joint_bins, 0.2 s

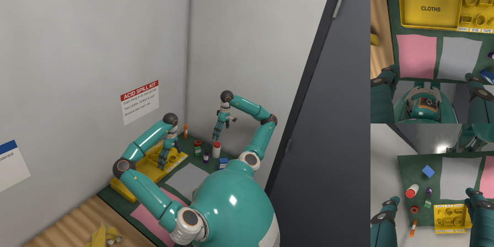R joints -51 101 111 117 -57 116 129, 276 -402 327, 0 0 -100, 0 100 0, 126, tips 0 -75 146, 12 74 147, -12 74 147. L joints 128 35 -57 98 -68 108 7, 370 -34 312, 0 0 -100, 0 -100 0, 126, tips 0 75 145, 12 -74 147, -12 -74 147. Torso joints 419. Base. Camera -213 652 1117, 49 -68 -55, -80 -60 3

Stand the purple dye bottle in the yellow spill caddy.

128 128 127 129 127 126 128 255 128 128 128 128 128 128 128 128 128 128 128 128 128 128 128 128 255 128 128 128 128 128 128 128 128 128 128 128 128 128
